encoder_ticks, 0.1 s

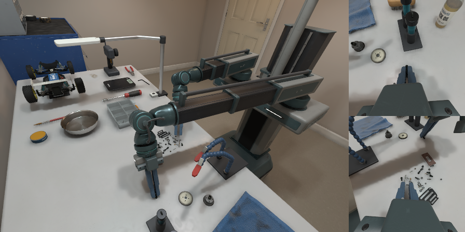R joints -5 69 62 33 -67 -52, 659 8 780, 33 54 -77, 79 -61 -8, 10. L joints -7 203 207 -28 -90 90, 868 181 755, 6 47 -88, 99 -12 0, 5. Torso joints 476. Camera 1006 419 1277, -49 -63 -61, -83 55 9
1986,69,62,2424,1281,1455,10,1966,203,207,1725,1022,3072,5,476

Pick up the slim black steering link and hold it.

1986,69,61,2425,1281,1455,10,1961,203,207,1705,1011,3079,0,475
